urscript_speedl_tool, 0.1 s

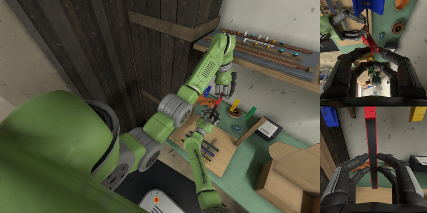R 308 607 458, 61 -1 79, 79 2 -61, 17, tips 18 -18 147, 18 15 146, -18 16 147, -18 -16 147. L 330 453 457, 38 91 -13, 67 -18 72, 11, tips 19 14 145, 18 -13 144, -18 -5 141, -18 5 141. Base. Camera 786, -1 76 64, 100 1 0

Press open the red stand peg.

speedl(in_tool([0.000, 0.000, 0.000, 0.00, 0.00, 0.00]), a=5) # right
rq_move(251) # right
set_thumb([0.000, 0.000, 0.000]) # right
set_index([0.000, 0.000, 0.000]) # right
set_middle([0.000, 0.000, 0.000]) # right
set_ring([0.000, 0.000, 0.000]) # right
speedl(in_tool([0.002, -0.012, -0.003, -0.06, -0.05, 0.01]), a=5) # left
rq_move(255) # left
set_thumb([0.000, 0.121, 0.083]) # left
set_index([0.000, -0.150, 0.110]) # left
set_middle([0.000, -0.117, 0.085]) # left
set_ring([0.000, 0.118, 0.085]) # left
set_base([0.000, 0.000, 0.00])
